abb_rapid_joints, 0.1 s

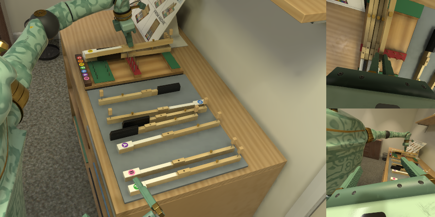R joints 58 35 -27 117 -73 87 -95, 395 -61 241, -41 91 -7, 83 41 38, 110. L joints 138 83 -115 56 -120 103 -45, 464 721 119, 21 6 -98, 26 -96 0, 11. Torso joints 185. Base. Camera 399 -382 814, 16 71 -69, 99 -12 10
T_ROB_R: MoveAbsJ [57.9,35.4,-26.9,117.4,-72.9,86.9,-94.5], vmax, fine, tool0;
T_ROB_R: g_MoveTo 110.0;
T_ROB_L: MoveAbsJ [137.6,82.8,-114.8,55.6,-119.9,102.5,-44.7], vmax, fine, tool0;
T_ROB_L: g_MoveTo 11.3;
Set_torso [184.6];
Set_base [0.0,0.0,0.0];

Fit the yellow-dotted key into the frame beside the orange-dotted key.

T_ROB_L: MoveAbsJ [136.8,82.7,-114.8,55.2,-119.0,101.6,-44.7], vmax, fine, tool0;
T_ROB_L: g_MoveTo 0.0;
Set_base [-0.1,0.0,0.0];
